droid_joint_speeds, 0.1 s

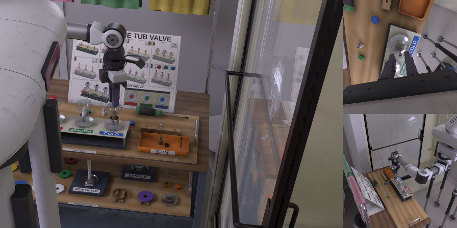R joints -16 104 87 114 75 88 -28, 569 -295 1007, -1 1 -100, -94 -34 1, 22. Torso joints 671. Base. Camera -644 -339 1700, 85 -10 -52, -8 -99 7

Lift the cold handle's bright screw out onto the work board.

[0.01, -0.01, 0.02, 0.00, 0.02, -0.02, -0.01, 0.80, 0.000, 0.000, 0.000, 0.00]
